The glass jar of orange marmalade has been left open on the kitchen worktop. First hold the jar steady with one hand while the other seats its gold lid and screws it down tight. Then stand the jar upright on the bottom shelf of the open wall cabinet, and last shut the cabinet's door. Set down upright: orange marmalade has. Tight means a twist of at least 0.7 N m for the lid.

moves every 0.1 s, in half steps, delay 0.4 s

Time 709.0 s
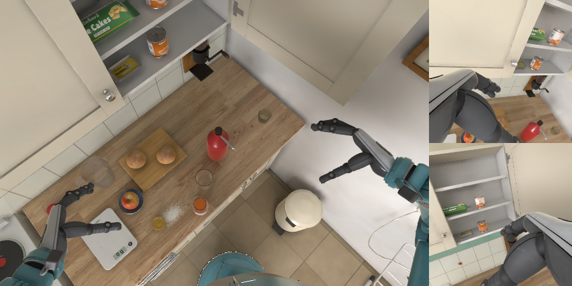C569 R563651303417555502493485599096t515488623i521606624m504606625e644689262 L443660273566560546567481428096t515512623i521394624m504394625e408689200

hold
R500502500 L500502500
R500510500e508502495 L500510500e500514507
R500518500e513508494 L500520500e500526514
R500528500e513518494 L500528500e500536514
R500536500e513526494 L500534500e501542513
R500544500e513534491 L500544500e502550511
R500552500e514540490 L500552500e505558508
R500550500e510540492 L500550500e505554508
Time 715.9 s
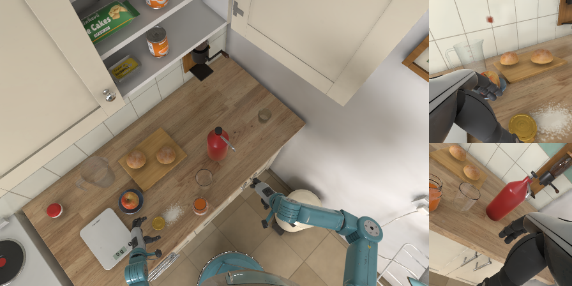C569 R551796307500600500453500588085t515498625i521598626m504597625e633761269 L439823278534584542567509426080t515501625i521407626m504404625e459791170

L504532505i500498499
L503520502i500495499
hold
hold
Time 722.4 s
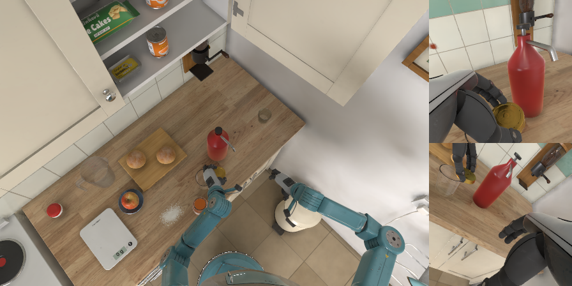C569 R571796317500600500453500588085t515497625i521597626m504597625e647757262 L512806334532584543570509429050t516489624i522427626m504421625e469798246

L538566507e538500500
L519554503
L507542500
L501532498
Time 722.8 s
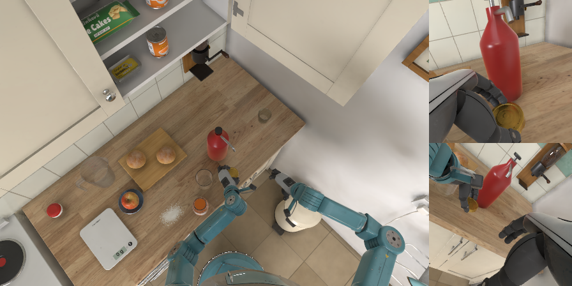C569 R572796317500600500453500588085t515497625i521597626m504597625e647757262 L527823339531584544571510431050t515489624i522427626m505421625e478797249

L500522500
L500512500t504462491m500513497
hold
hold
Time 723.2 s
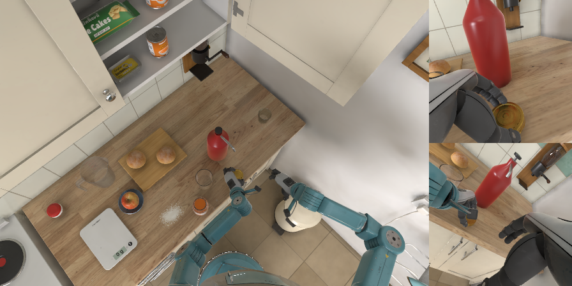C569 R572796317500600500453500588085t515497625i521597626m504597625e647757262 L532834340532584544571510430050t515489624i522427626m505421625e483797249

hold
Lt501480498i499515497m500507499
Lt499500500i500499500m500500501
Lt500501500m500499500
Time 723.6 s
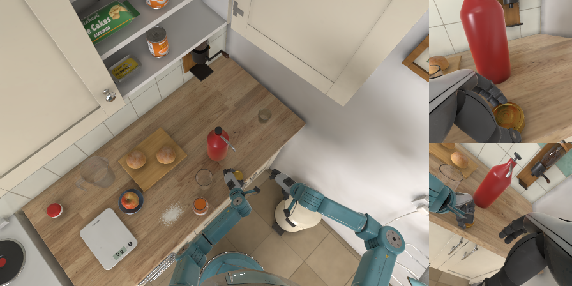C569 R572796317500600500453500588085t515497625i521597626m504597625e647757262 L532837340532584544571510430050t515489624i522427626m505421625e484797248

Lt500501500i500498500m500498500
Lt500501500i500497500m500498499
Lt500502500i500496500m500498500
Lt500506500i500488500m500492500
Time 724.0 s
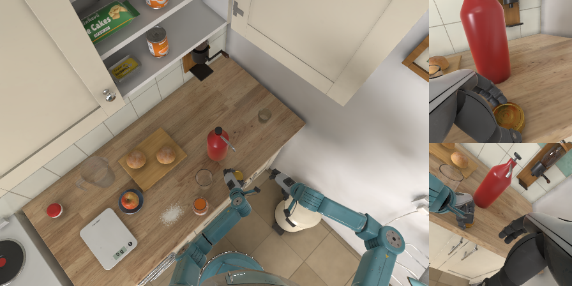C569 R572796317500600500453500588085t515497625i521597626m504597625e647757262 L532837340532584544571509430052t515491625i522427626m505420626e484797248

Lt500507500i499486500m500490500
Lt500504500m500493500
Lm499498500
L499484497
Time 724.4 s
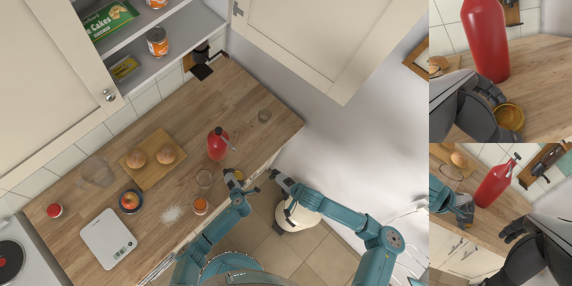C569 R572796317500600500453500588085t515497625i521597626m504597625e647757262 L532837340532584544571509430057t515492625i522423626m505417626e484797248

L495456492
L481432488502500501500i500499500
L465422487504502500500e454502497
L448424486510506499500t500502500i500497500m500498500e434502492
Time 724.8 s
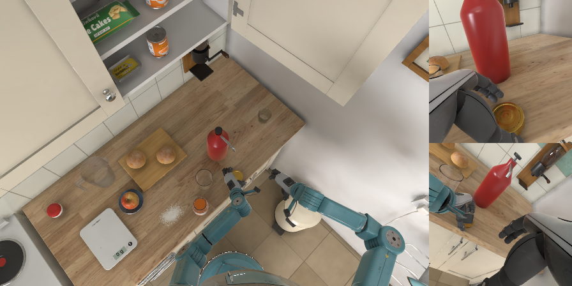C569 R572796317500600500453500588085t515497625i521597626m504597625e647757262 L532836339532584544571509430073t515497625i521410626m504409626e483797248

L432432488515508498500e417502481
L420438487519510496500t500504500i500496500m500496500e407498472
L416440487519512496500e400492467
R489508507 L414440483520512494500t500504500i500496500m500496500e399486462
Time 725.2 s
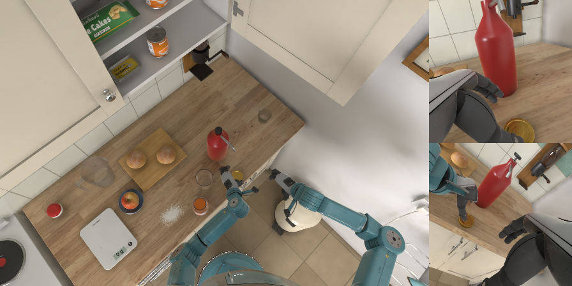C569 R572796317500600500453500588085t515497625i521597626m504597625e647757262 L527823337533583546570511430073t515497625i521409626m504409626e478798248

R469524518 L414444479520512491500e399478455
R450540530 L413450473519510488500t500504500i500496500m500495500e397470442
R439550537 L411456465519510486500e397462430
R432556540 L415468451519508481500t500505499i500496499m500495499e406458412
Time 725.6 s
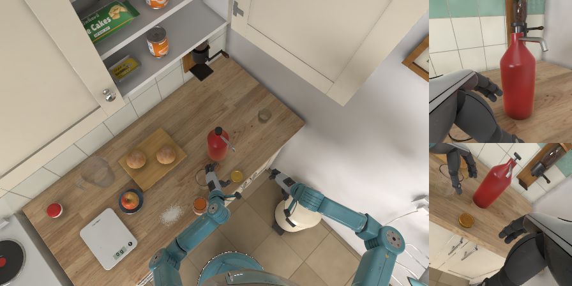C569 R571796317500600500453500588085t515497625i521597626m504597625e647757261 L511809334539575554565519427081t515502625i521405626m504405626e459797242

R431556542 L424484437519506474500e421458393
R431556542 L436502426517502470500t500505499i500495499m500495500
R430556543502500501500 L453522418513500468500
R431552542 L466538415513496465500m500497500
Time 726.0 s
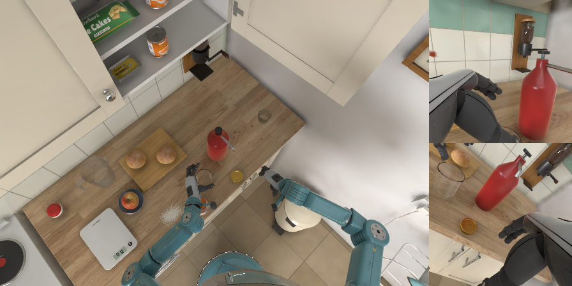C569 R559806324500600499453501588085t515497625i521597626m504597625e634763268 L490797326551561561562524425092t515506624i521400626m504400626e433789226

R432544540 L476552411511492464500t500501500i500499500
R440536535e424496516 L484558414507490467500
R449528532e432488514 L490560418505490470500
R463518524e451492509 L495556426504490472500
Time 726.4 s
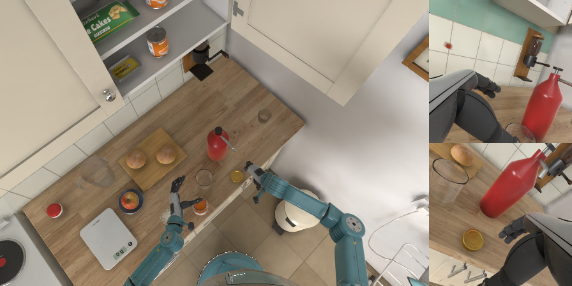C569 R546817332500600499453501588085t515497625i521597626m504597625e622766272 L481799312562544565565518426096t515511623i521395624m504395625e426785206

R483508513 L499548438503490476500
L501532458502494485500
L501514479
L500504496501498498500
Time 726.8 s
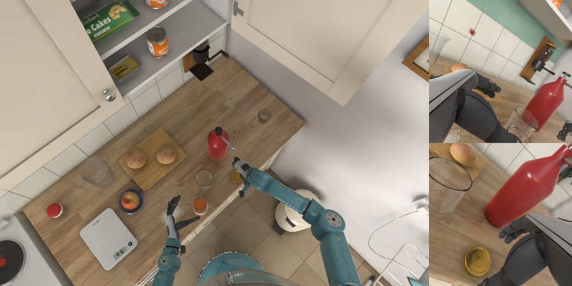C569 R534824339500600499452501588085t515497625i521597626m504597625e605766275 L478809295566525571572506431096t515512623i521395624m504394625e446790177

L499502502
R500500500
R500502500t500502500i500498500m500497500 L502504504
R500518500t500503500m500499500 L514526519
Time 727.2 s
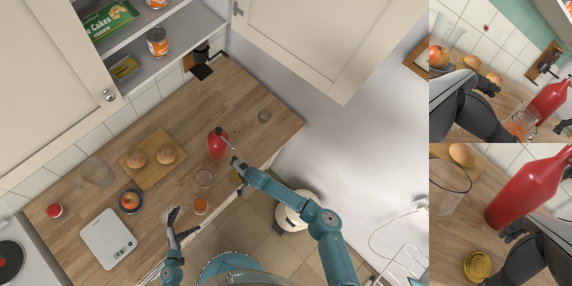C569 R533824340500600500453500588085t515497625i521597626m504597625e602765276 L478814287565518574575500434096t515512623i521395624m504394625e465791166

R501534498t500513501i500492501m500495500 L528548534500502500500
R503540499t500503500i500497500 L541558547
R503538499t500506500i500496500 L547556553498502499500
R501534498t501518499i500488500m500493500 L545544552
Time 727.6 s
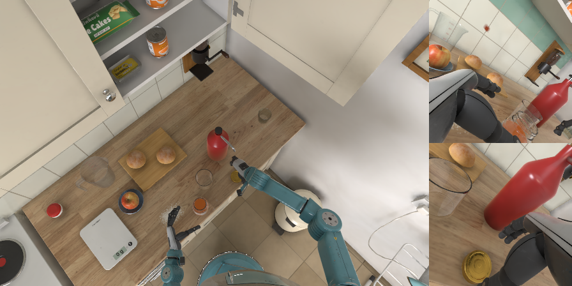C569 R533825340500600500453500588083t515498625i521596626m504596625e602765276 L478816288565518574575500434096t515512623i521395624m504394625e466791166

R500528500t500499500i500501500m500499500 L541528547
R499520502t500493499i500503499m500501500 L532514535
R500518500 L523506524
L511502512
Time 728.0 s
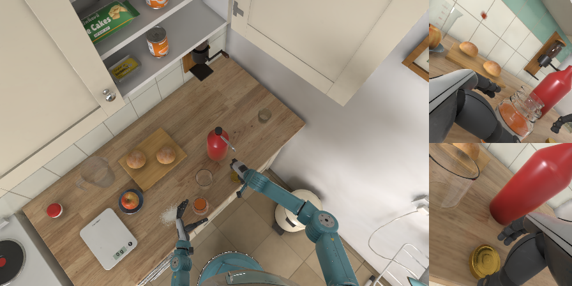C569 R533833340500600500453500588070t515505625i521590626m504592625e600768274 L487827298566517573575500433096t515512623i521395624m504394625e475799177

Ri500501500
R500500500
L500500500
hold
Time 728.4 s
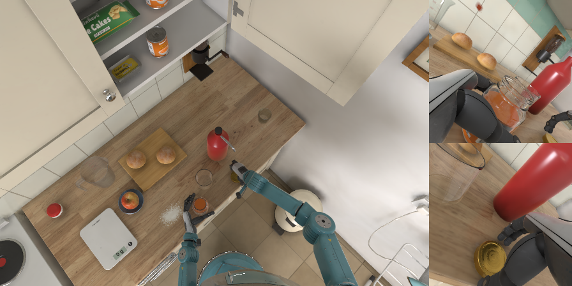C569 R533837340500600500453500588073t515503624i521590625m504591625e598770273 L493830305566517573575500433096t515512623i521395624m504394625e480803185

R500502500 Lt500498501i500501500m500501500
R500508500 Lt500489503i500507502m500504501
R500512500502498501500 Lt500497501i500502501m500503500
R500512500 Lt500493502i500502501
R502510501 Lt500483503i499508502m500506501
R500500500 Lt501471503i499517503m500510501
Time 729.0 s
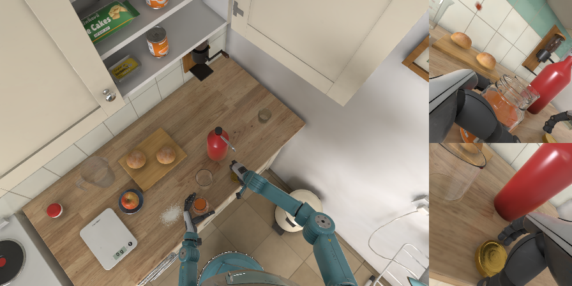C569 R533838340500600500453500588074t515502624i521591625m504591625e598770273 L493830305566518573575500433096t515511624i521397625m504395625e480803185

Lt500479502i500514502
hold
hold
Lt500484501
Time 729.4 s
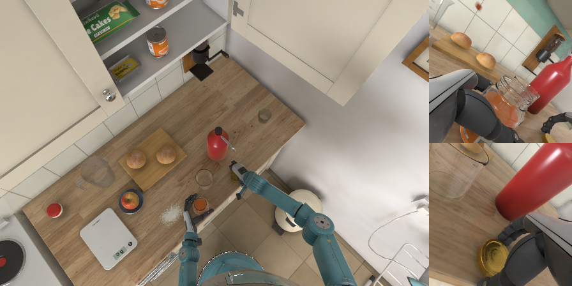C569 R533839340499600501452499588074t515502624i521591625m504591625e598771273 L493830305566518573575500433082t515499626i521404627m504400626e480803185

hold
Lt500511498i499494498m500492499
R501500498 Lt500513497i499493498m500491499
Rt500502500i500499500 Lt500513497i499491497m500499499
R502498501t500506500i500494500m500495500 Lt500505499i500493498
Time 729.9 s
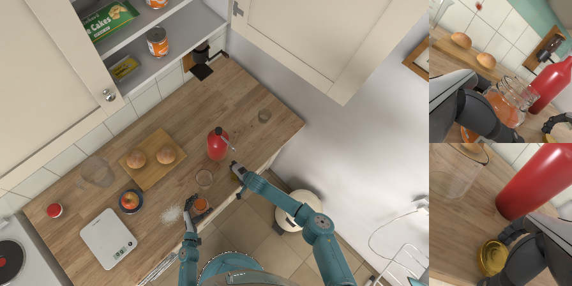C569 R533839340499600501452499588074t515502624i521591625m504591625e598771273 L493830305566518573575499433076t515497627i522405627m504407626e480803185

Rt500506500 Lt500501500
Rt500506500i500494500m500495500 Lt500499500m500505500
R500500500t500506500i500495500m500495500 Lm500505500
Rt500505500i500495500m500495500 Lm500505500
